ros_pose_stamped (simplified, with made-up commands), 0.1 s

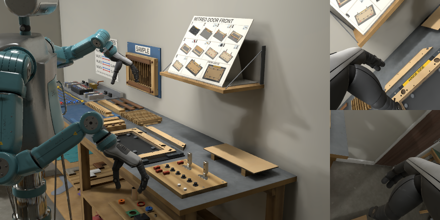R 382 -380 117, 0 0 -100, 94 -34 0, 55, tips 15 12 124, 21 82 125, 4 82 126. L 381 380 293, 0 0 -100, -94 -34 0, 96, tips 15 12 123, 21 -106 124, 4 -106 125. Base. Camera 370 -1552 656, 10 96 -25, 99 -10 0
right_pose: {position: {x: 0.3820, y: -0.3796, z: 0.1169}, orientation: {x: 0.819, y: 0.574, z: 0.002, w: 0.000}}
right_gripper: {position: 0.0553}
right_thumb: {thumb_x: 0.0150, thumb_y: 0.0117, thumb_z: 0.1245}
right_index: {index_x: 0.0208, index_y: 0.0817, index_z: 0.1253}
right_middle: {middle_x: 0.0039, middle_y: 0.0824, middle_z: 0.1257}
left_pose: {position: {x: 0.3808, y: 0.3802, z: 0.2930}, orientation: {x: 0.817, y: -0.576, z: 0.000, w: 0.002}}
left_gripper: {position: 0.0960}
left_thumb: {thumb_x: 0.0152, thumb_y: 0.0120, thumb_z: 0.1231}
left_index: {index_x: 0.0212, index_y: -0.1057, index_z: 0.1242}
left_middle: {middle_x: 0.0041, middle_y: -0.1062, middle_z: 0.1253}
base: {forward: 0.0000, left: 0.0000, turn_left: 0.000}

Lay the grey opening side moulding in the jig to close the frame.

right_pose: {position: {x: 0.3824, y: -0.3796, z: 0.1166}, orientation: {x: 0.819, y: 0.574, z: 0.001, w: 0.000}}
right_gripper: {position: 0.0555}
right_thumb: {thumb_x: 0.0148, thumb_y: 0.0118, thumb_z: 0.1245}
right_index: {index_x: 0.0208, index_y: 0.0819, index_z: 0.1253}
right_middle: {middle_x: 0.0035, middle_y: 0.0824, middle_z: 0.1256}
left_pose: {position: {x: 0.3815, y: 0.3801, z: 0.2926}, orientation: {x: 0.817, y: -0.576, z: 0.000, w: 0.002}}
base: {forward: -0.0058, left: -0.0051, turn_left: -0.048}
